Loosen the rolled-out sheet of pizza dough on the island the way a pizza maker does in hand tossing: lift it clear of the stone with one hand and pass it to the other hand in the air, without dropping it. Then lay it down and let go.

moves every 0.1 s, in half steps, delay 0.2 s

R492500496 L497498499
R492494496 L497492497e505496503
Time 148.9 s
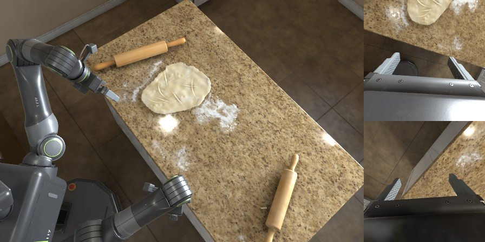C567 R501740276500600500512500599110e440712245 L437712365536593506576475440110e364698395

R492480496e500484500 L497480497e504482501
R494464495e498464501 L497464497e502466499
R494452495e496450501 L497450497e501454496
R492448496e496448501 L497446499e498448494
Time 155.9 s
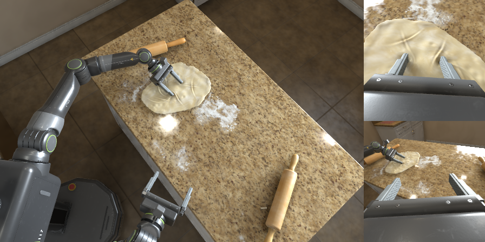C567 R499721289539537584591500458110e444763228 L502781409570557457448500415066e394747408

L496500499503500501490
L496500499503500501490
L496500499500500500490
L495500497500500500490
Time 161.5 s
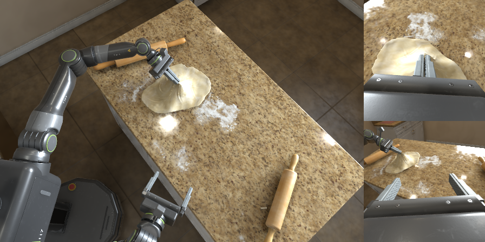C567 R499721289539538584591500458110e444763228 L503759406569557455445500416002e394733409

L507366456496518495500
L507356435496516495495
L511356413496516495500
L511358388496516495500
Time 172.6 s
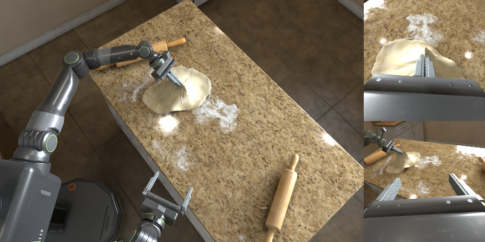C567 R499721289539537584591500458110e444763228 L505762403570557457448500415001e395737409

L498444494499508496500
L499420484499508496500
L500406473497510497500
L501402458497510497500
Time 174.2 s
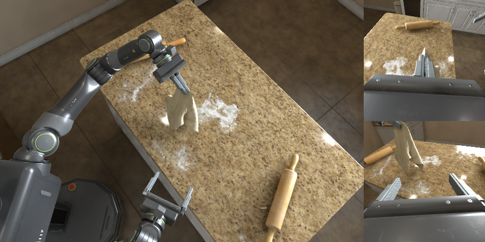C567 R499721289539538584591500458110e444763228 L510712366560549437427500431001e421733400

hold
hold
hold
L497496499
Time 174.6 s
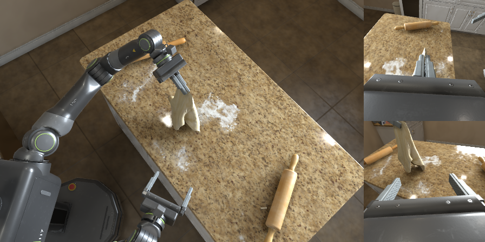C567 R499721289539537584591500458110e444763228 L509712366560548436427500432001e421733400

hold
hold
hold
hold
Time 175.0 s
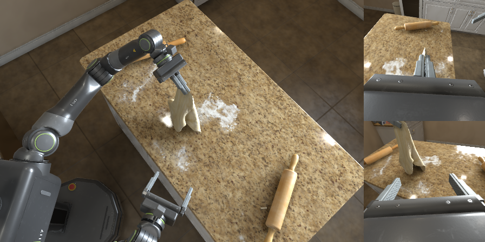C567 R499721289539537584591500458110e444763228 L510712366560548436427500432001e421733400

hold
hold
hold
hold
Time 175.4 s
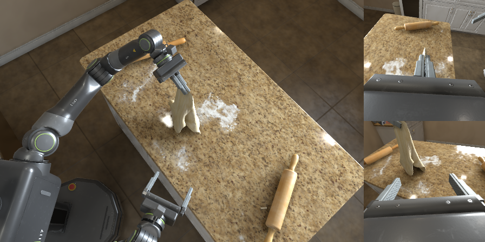C567 R499721289539537584591500458110e444763228 L510712366560548436427500432001e421733400

hold
hold
hold
hold
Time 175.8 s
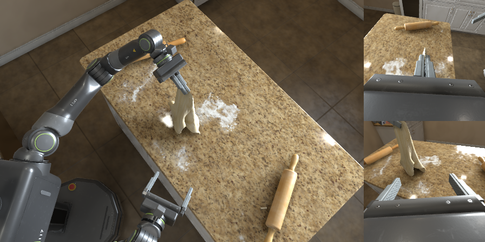C567 R499721289539537584591500458110e444763228 L510712366560548436427500432001e421733400

hold
hold
hold
hold
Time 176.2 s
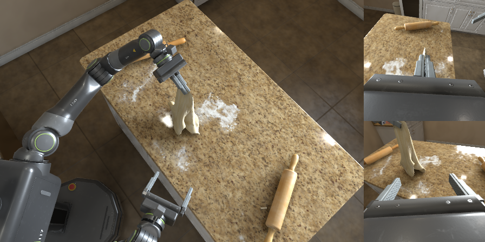C567 R499721289539537584591500458110e444763228 L510712366560548436427500432001e421733400

hold
hold
hold
hold
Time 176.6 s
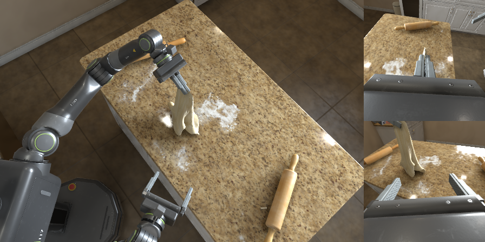C567 R499721289539537584591500458110e444763228 L510712366560548436427500432001e421733400

hold
hold
hold
hold
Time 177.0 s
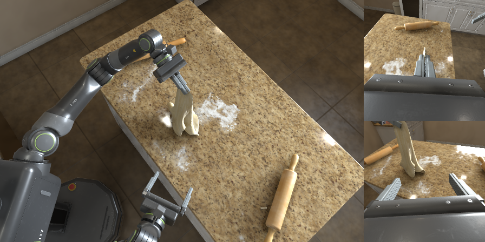C567 R499721289539537584591500458110e444763228 L510712366560548436427500432001e421733400

hold
hold
hold
hold
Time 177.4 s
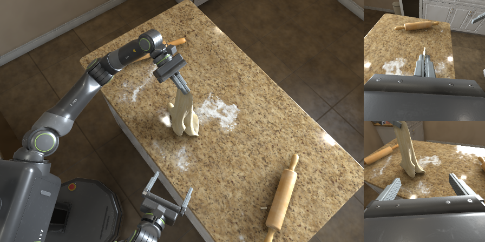C567 R499721289539537584591500458110e444763228 L510712366560548436427500432001e421733400

hold
hold
hold
hold
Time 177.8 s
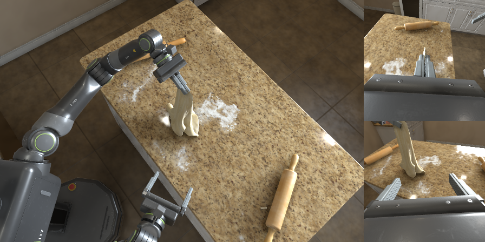C567 R499721289539537584591500458110e444763228 L510712366560548436427500432001e421733400

hold
hold
hold
hold
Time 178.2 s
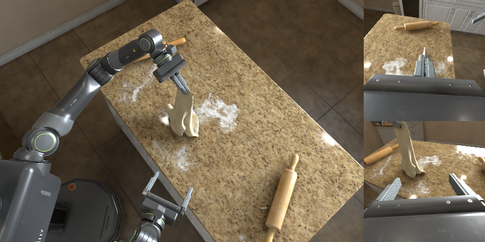C567 R499721289539537584591500458110e444763228 L510712366560548436427500432001e421733400

hold
hold
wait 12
L497472497497512497500
L497444490492526494500
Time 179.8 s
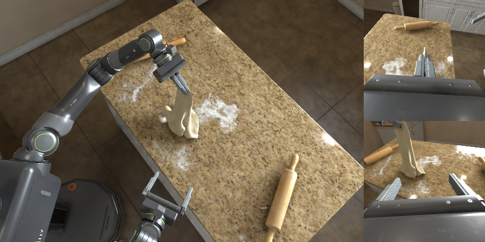C567 R499721289539537584591500458110e444763228 L510712366560548436427500432001e421733400

L498420467491530492500
R499492498 L501408441491528492500
R505460511502498499500 L500402425492526494500
R513426527504496499500 L500402418490524495500
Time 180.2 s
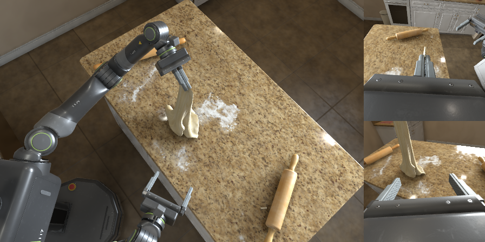C567 R499721289539538584591500458110e444763228 L510697360548542423415500448001e435727390

R516412539503496497500 L499404416490520495500
R518416545503496497500 L499410416490518495500
R521434554 L499414416490516495500
R527452567 L500416414488514495500
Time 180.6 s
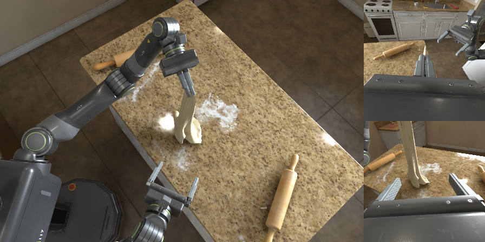C567 R503704298537535586592500461110e449746229 L511677342535535413407500462001e449715375

R531466580502500499500 L501422416488512495500
R534476588502500499460 L501428422488510495500
R533484584501500497460 L499436437491506497500
R529486579499500498460 L498440453491504497500
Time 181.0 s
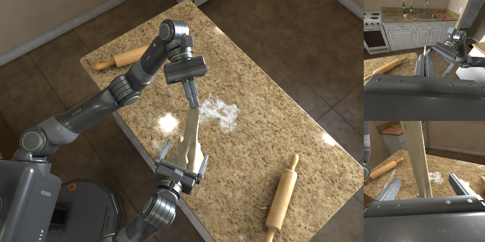C567 R511696315536535587592500462110e449729238 L513661325527527408404500472001e455703361

R519482555502502499500 L497442470488498495500
R505478522504502499460 L493440485488490495500
R498478501503502497460 L494438495488486495500
R496476495503502497460 L495440497489486497500
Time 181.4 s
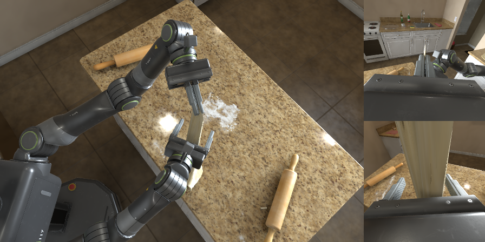C567 R516692327536534587592500462075e445713244 L513648318529520406404500470001e455695355

R494476495504502499460 L495446497491486497500
R492478496504502499460 L496450499490488495500
R493478498503500497490 L496454499490488495500
R493480498503500497491 L496456499492490496500
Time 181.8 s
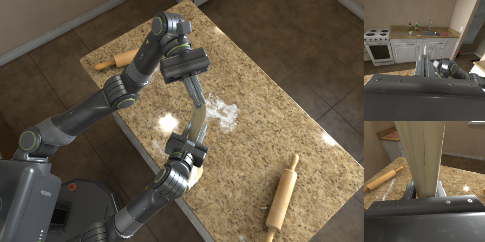C567 R516687327538531587592500460018e444710244 L513637318538512409408500461001e453690354

R494482495504502499495 L493462498492490496500
R494484495 L492464496492490496500
R494486495502502499490 L495472497495492497500
R494488495502502499495 L495476497495494497500
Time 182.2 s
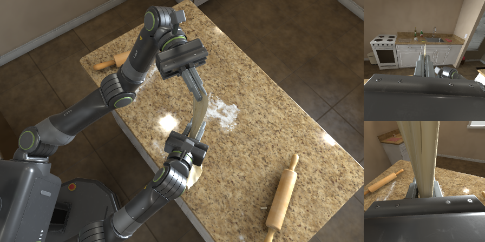C567 R516683327538529588592500460010e444707244 L513629318545507411411500455001e451687353

L497484497
R494498495502500499500 L497490497
L495494497
R492500496500502500493
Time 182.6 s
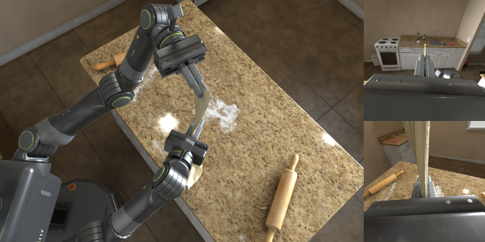C567 R517682327538528588592500460014e443705244 L513626318547505412412500453001e451685352

hold
hold
R494498495502500499500
hold
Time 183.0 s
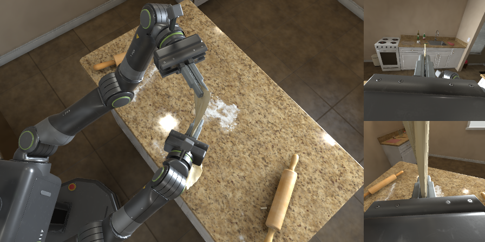C567 R516682327539528588591500460005e444706244 L513626318547505412412500453001e451685352

R494500495
hold
hold
hold
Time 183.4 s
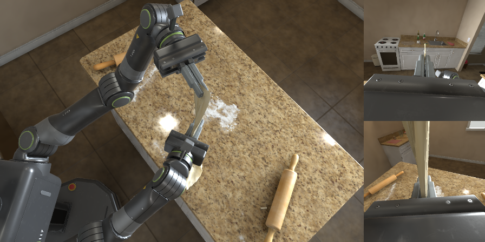C567 R517682327539528588592500460006e444706244 L513626318547505412412500452001e451685352

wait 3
R492488494 L494500500500500500540
R491478492504502499500 L492498502500500500540
R491472492505504496500 L491496505500500500540
R491472490505504496500 L490494507500500500540
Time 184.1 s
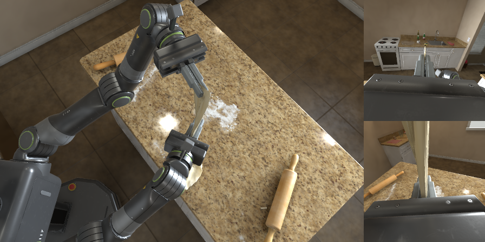C567 R516680327539527588591500459006e443705244 L513626319547505412412500453001e451685353

R491472490506502498490 L487494512500500500540
R491476490504504499500 L480496523500500500540
R495480489503506497500 L467498548500500500540
R498484488502506499500 L455502571500500500540
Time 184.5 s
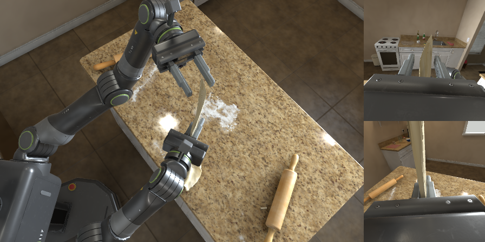C567 R516675325542523588590500457006e444705243 L511625322547505412412500453059e449684355

R507492487502506499500 L452514580500500500537
R516502485500508500500 L454528575
R528524481498510501500 L457540570
R534540481496512501500 L460550565
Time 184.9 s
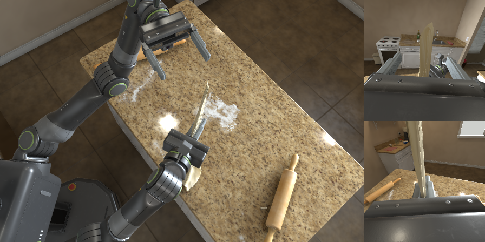C567 R519674324547522586588500452003e444704242 L502628339547505412412499453110e445688366

R536550482497512503500 L460554565
R534552483494512502500 L460550561
R532554482494512500500 L473530536
R528558483494510500500 L488508508
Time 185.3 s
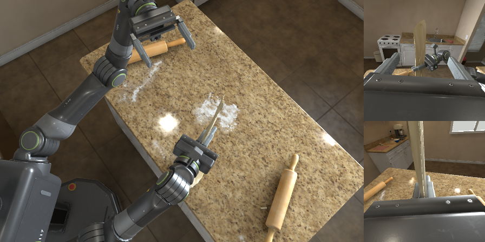C567 R528684321554525581583501444003e444707242 L494640354547505412412499452110e439700381

R523568480494508502500 L496498493502500499500
R517580482492504502500
R511586488492502502500
R506588492490502503500
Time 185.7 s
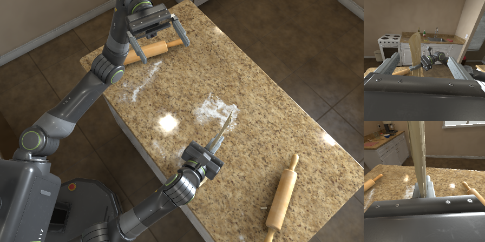C567 R535699318558530576580500440003e446715242 L493641356548505412412500452110e438701383

R504592492490502503500 L496498499
R505590490492502502500
R507592487492502502500
R506592486492502502500
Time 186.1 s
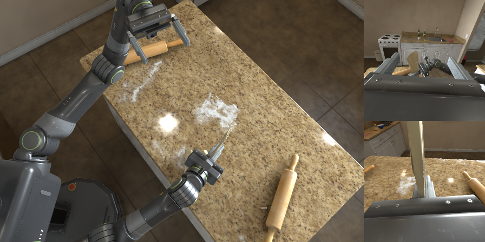C567 R538719317558535574579500438004e447728242 L493641356548505412412500452110e438701383

R503592482492502502500
R501590483494502502500
R501590483494502502500
R500590481493502504500
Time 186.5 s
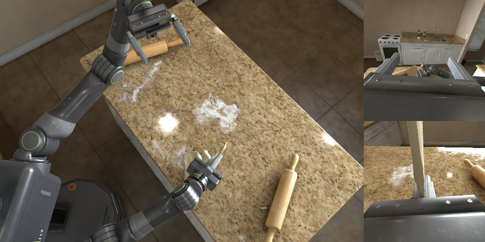C567 R540739314558540571578500437004e446740242 L493641356547505412412500452110e438701382

R502588480493502504500
R500584481494500502500
R499574484494500502500
R498564486496502501500
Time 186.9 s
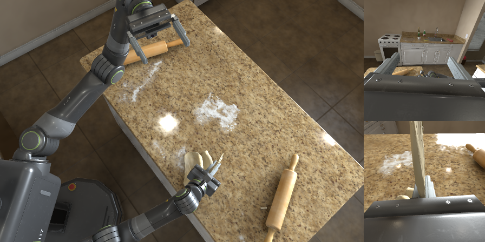C567 R541758311558544569577499436004e445748241 L493641356548505412412500452110e438701382

R498560486497502503500
R498556486497502503500
R496536489
hold
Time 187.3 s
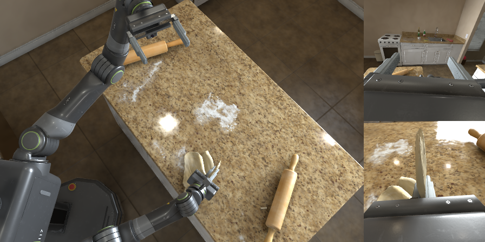C567 R542770309558547567576499435004e444750241 L493641356548505412412500452110e438701382

hold
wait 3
L499500496
hold
hold
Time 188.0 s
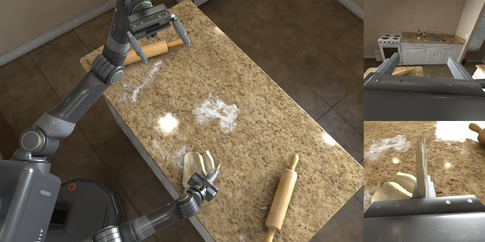C567 R542772309558547567576499435004e444751241 L493641356548505412412500452110e438701382

hold
R493500498503500501540
R493500498503500501540
R492498496500500500540
R492498496500500500540
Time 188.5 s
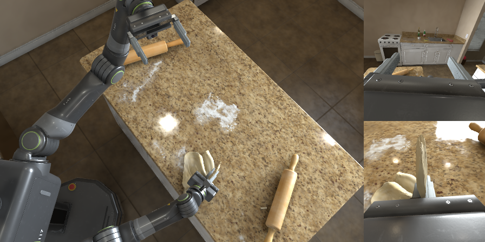C567 R542773309557547567576500435004e444751241 L493641356547505412412500452110e438702382

R493500498502500499540
R493496498502500499540
R491494499500500500540
R491492499499500498540
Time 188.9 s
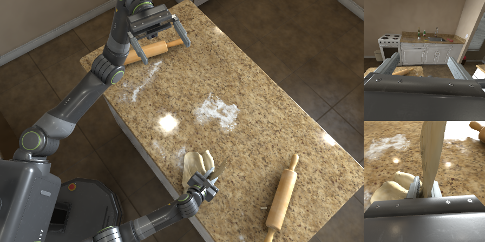C567 R543773309557547567576500435035e444751241 L493641356547505412412500452110e438702382

R492494496499500498540
R492496496502500499540
hold
hold
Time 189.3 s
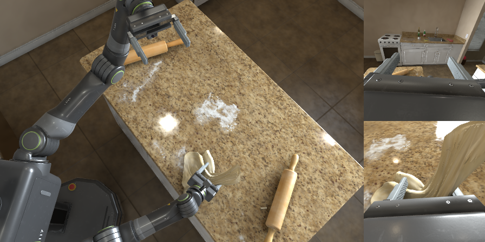C567 R542773309557547567576499435092e444751241 L493641356548505412412500452110e438701383

hold
hold
R484490490
R471480473
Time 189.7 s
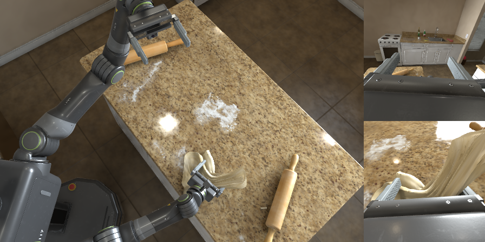C567 R542773309557547567576500435110e444751241 L493641356548505412412500452110e438701383

R460472460
R458468452
R456466453 L495498497
R456462453
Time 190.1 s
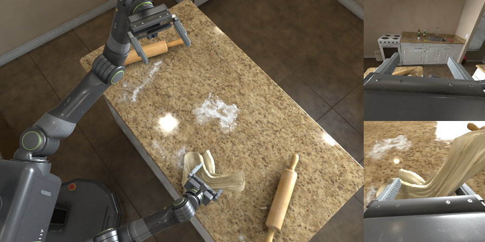C567 R537769303558547567576500435110e439766238 L493641356547505412412500452110e438701382

R456456453
R455444449498500501500
R454434447496500501500
R454428447
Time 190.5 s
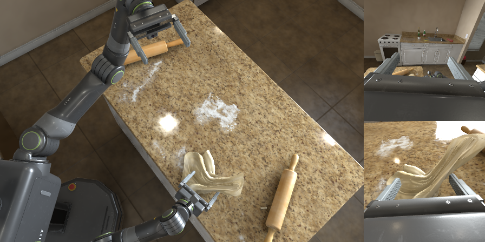C567 R528760292558547567576500435110e437773235 L493641356547505412412500452110e438701383

R452424448499500503500
R454422447497500503500
R459430454
R475460474
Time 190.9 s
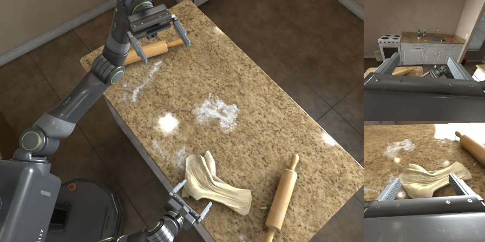C567 R518745281557549566575500434110e440771229 L493641356547505412412500452110e438701383

hold
hold
hold
hold
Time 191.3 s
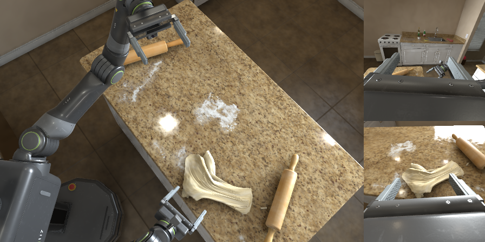C567 R514738276557550565575499434110e441769227 L493641356547505412412500452110e438702383

hold
hold
hold
hold
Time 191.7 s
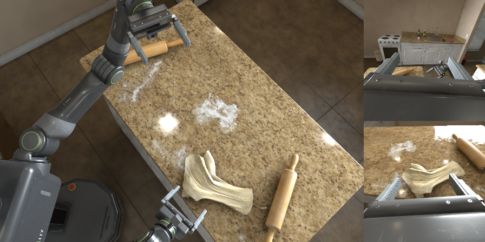C567 R514738276557550565576499435110e441769227 L493641356548505412412500452110e438701383

hold
hold
hold
hold
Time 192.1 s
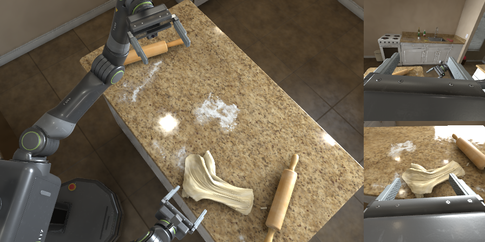C567 R514738276557550565576499435110e441769227 L493641356548505412412500452110e438701383

hold
hold
hold
hold
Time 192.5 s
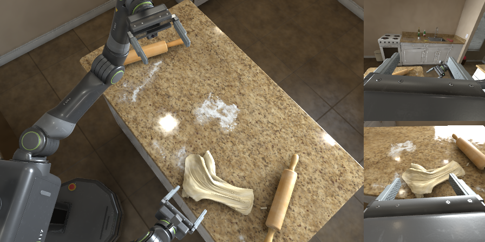C567 R514738276557550565576499435110e441769227 L493641356548505412412500452110e438701383

done
